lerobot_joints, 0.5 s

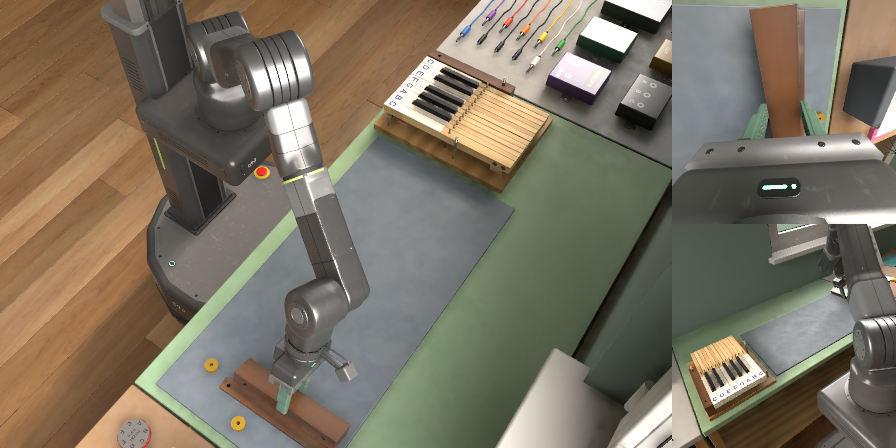R joints 30 62 64 -25 46 -15, 582 -450 52, 1 -35 -94, 2 -94 35, 45. Torso joints 405. Base. Camera 918 -766 1258, -33 45 -83, 81 59 -1
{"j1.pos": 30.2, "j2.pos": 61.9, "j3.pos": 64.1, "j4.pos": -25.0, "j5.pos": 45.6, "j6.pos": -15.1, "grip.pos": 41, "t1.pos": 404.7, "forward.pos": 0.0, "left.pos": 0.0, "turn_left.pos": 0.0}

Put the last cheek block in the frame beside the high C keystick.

{"j1.pos": 23.1, "j2.pos": 59.5, "j3.pos": 80.9, "j4.pos": -59.6, "j5.pos": 40.1, "j6.pos": 24.2, "grip.pos": 32, "t1.pos": 404.8, "forward.pos": 0.0, "left.pos": 0.0, "turn_left.pos": 0.0}
